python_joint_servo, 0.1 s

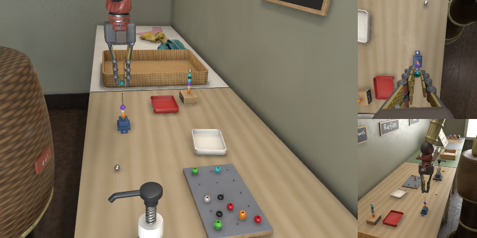R joints -62 21 40 96 0 23 134, 266 445 182, 0 1 -100, -95 -31 0, 14. Torso joints 411. Camera 471 -476 531, -1 88 -47, 100 4 5
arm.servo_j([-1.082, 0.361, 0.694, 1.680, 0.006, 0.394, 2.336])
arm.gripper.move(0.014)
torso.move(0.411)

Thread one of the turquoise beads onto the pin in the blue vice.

arm.servo_j([-1.083, 0.388, 0.707, 1.667, 0.006, 0.369, 2.337])
arm.gripper.move(0.000)
